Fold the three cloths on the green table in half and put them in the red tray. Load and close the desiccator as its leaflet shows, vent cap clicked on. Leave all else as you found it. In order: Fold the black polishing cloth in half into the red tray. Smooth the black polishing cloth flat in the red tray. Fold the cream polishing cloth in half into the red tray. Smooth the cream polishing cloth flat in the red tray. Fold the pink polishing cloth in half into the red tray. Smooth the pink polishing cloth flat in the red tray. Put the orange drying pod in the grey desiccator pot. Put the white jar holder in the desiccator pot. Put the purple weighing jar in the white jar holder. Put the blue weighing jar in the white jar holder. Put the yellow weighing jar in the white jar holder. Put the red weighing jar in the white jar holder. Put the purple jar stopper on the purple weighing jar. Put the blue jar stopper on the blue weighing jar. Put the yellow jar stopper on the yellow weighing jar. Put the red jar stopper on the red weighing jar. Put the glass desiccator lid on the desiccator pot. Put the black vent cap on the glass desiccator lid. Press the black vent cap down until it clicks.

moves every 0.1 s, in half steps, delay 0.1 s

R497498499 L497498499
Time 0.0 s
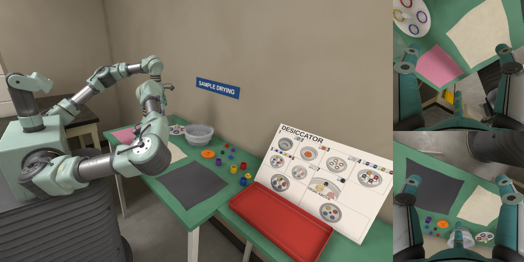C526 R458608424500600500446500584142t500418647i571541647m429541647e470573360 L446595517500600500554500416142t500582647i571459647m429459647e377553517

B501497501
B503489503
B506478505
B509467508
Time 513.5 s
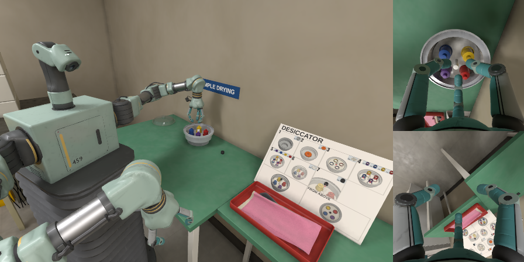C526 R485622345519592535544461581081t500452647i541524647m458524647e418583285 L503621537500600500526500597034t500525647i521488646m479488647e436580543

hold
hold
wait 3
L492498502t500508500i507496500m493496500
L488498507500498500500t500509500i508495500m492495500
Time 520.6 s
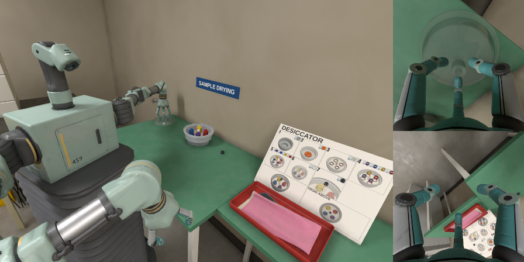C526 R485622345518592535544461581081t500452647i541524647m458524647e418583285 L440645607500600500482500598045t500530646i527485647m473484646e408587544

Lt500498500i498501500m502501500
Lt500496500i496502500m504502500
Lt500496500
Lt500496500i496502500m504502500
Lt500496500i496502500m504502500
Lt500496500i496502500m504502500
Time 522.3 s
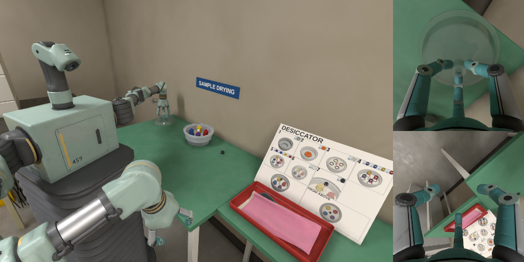C526 R485622345518592535544461581081t500452647i541524647m458524647e418583285 L440645607500600500482500598022t500521646i517490646m486492646e408587544

L497496499
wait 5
L497494499
L497490499
L497486499
L499482498t500485493i480512488m518510489
L498480497t500483492i477513486m521511487
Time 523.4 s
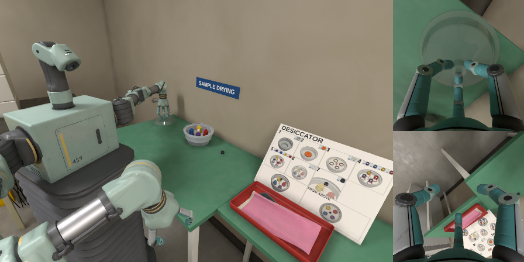C526 R485622345518592535544461581081t500452647i541524647m458524647e418583285 L440644607500600500482500598022t500521646i517490646m486492646e408587544

L498480497t500485493i480512488m518510489
L498476497t500483492i478513486m521511487
L500474496t500481491i475515484m523512485
L502470492t500480490i474515483m524513484
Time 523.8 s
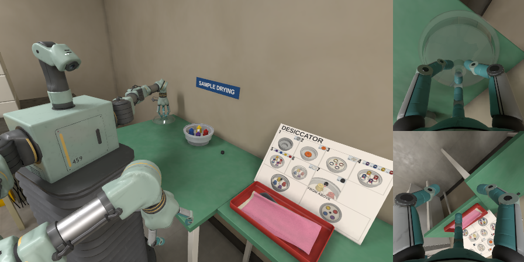C526 R485622345518592535544461581081t500452647i541524647m458524647e418583285 L440641607500600500482500598021t500521646i517490646m487492646e407585544

L504466491
L507458487
L507456487
L508454486
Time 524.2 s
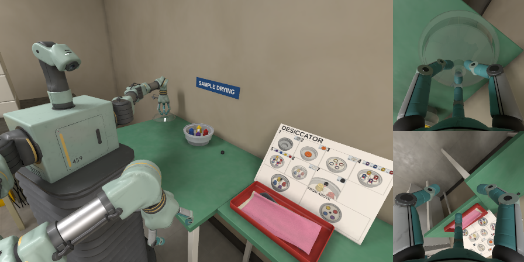C526 R485622345518592535544461581081t500452647i541524647m458524647e418583285 L441636605500600500482500598021t500521646i517490646m487492645e406582544

L508454486
L508454486
L508454486
L507456484
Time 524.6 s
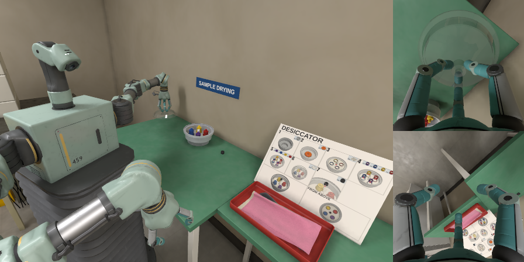C526 R485622345518592535544461581081t500452647i541524647m458524647e418583285 L443628603500600500482500598021t500521646i517490646m487492645e405577544

L509456483
L511458482
L515460478e502488499
L519464473e499492498
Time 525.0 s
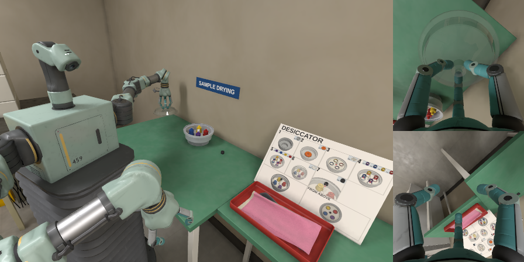C526 R485622345518592535544461581081t500452647i541524647m458524647e418583285 L446621600500600500482500598021t500521646i517490646m487492645e404573544

L528470464
L534478458
L540486452
L542492452
